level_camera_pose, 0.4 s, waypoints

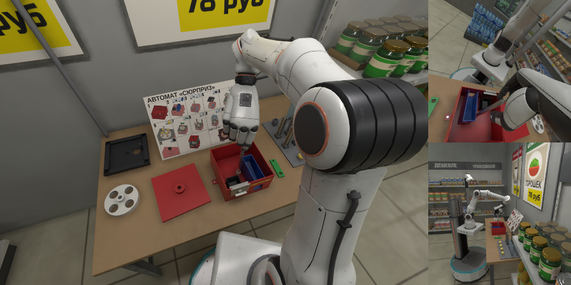R 106 491 418, -1 100 1, -12 1 -99, 21, tips 21 37 176, 22 96 179, 9 61 102, -14 58 89, -31 57 80. Base. Camera 722, 0 77 64, 100 0 0
R527623355499600501488501401021t500500500i500500500m500500500r500500500l500500500 B500500500

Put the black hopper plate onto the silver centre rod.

R526620354499600501518501402023t501499500i500501500m500500503r500500505l501500503
